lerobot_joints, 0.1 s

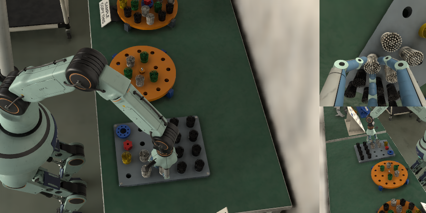R joints 26 36 94 6 42 -124, 463 -238 52, 1 0 -100, -6 100 0, 29, tips 0 -23 146, 18 11 146, -21 11 146. Torso joints 247. Base. Camera 310 -954 1649, 9 52 -85, 99 -13 3
{"j1.pos": 26.2, "j2.pos": 35.6, "j3.pos": 93.9, "j4.pos": 6.5, "j5.pos": 42.1, "j6.pos": -124.1, "grip.pos": 20, "thumb_x.pos": 0.0, "thumb_y.pos": -23.0, "thumb_z.pos": 145.8, "index_x.pos": 17.9, "index_y.pos": 10.8, "index_z.pos": 146.2, "middle_x.pos": -20.6, "middle_y.pos": 11.5, "middle_z.pos": 146.2, "t1.pos": 246.9, "forward.pos": 0.0, "left.pos": 0.0, "turn_left.pos": 0.0}

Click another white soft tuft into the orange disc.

{"j1.pos": 26.4, "j2.pos": 31.9, "j3.pos": 93.5, "j4.pos": 6.0, "j5.pos": 46.1, "j6.pos": -123.7, "grip.pos": 9, "thumb_x.pos": 0.0, "thumb_y.pos": -3.0, "thumb_z.pos": 135.8, "index_x.pos": -7.7, "index_y.pos": -4.6, "index_z.pos": 129.5, "middle_x.pos": 6.3, "middle_y.pos": -3.4, "middle_z.pos": 129.9, "t1.pos": 246.9, "forward.pos": 0.0, "left.pos": 0.0, "turn_left.pos": 0.0}
